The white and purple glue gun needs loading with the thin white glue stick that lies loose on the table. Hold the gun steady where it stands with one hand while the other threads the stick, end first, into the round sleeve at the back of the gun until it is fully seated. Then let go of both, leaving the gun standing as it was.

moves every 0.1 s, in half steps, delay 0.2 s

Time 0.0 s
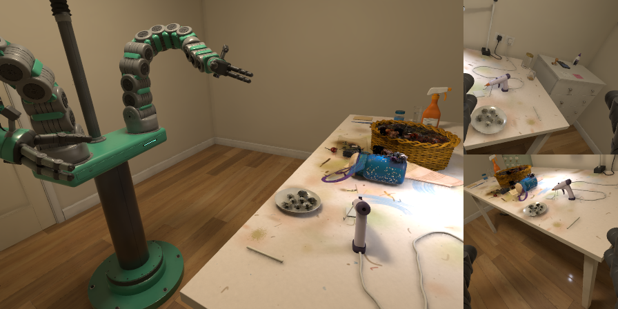C522 R409547387591534525521515403126t500425646i512574647m488574647e308488406 L497517494541511410417463457126t500575645i512426647m488426647e442484609

hold
R516504502499502504500t500506500i500494500m500494500
R544510506499504510500t500512500i500489500m500489500
R572516510499506516500i500489500m500489500
R592520514498508520500t500510499i500489499m500489499
R603522519497510524500t500507500i500489500m500489500
R611524519494510527500t500506500i500489500m500489500
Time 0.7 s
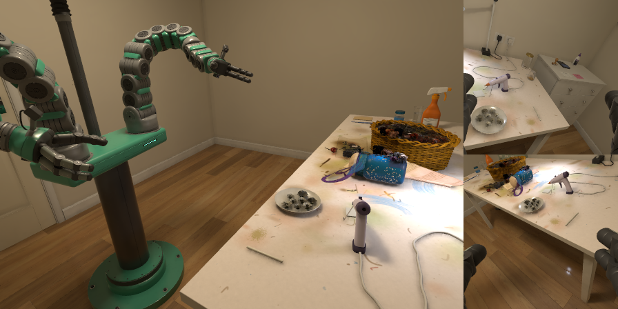C522 R420550388588542522517517403109t500436646i512563647m488563647e316485406 L497517494541511410417463457126t500575645i512426647m488426647e442484609

R615526519493510531500t500505500i500488500m500488500
R617526521493510531500t500506500i500489500m500489500
R613526518492512529500t500507500i500489500m500489500
R615526519490510528500t500508500i500488500m500488500
R616528517487510525500t500509500i500488500m500488500
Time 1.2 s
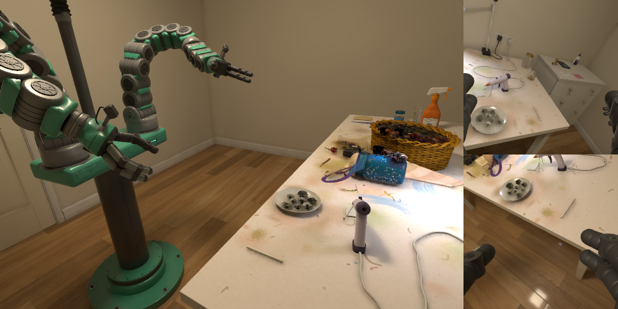C522 R452557393574566512503515401081t500446646i512545647m488545647e359472413 L497518494542511410417463457126t500575645i512426647m488426647e442484609

R616528517485510523500t500509500i500488500m500488500
R616526515484508518500t500509500i500495500m500495500
R616530517483508516500t500509500i500495500m500495500
R616530517480508511500t500510500i500496500m500496500
R612530516479508507500t500508500i500499500m500499500
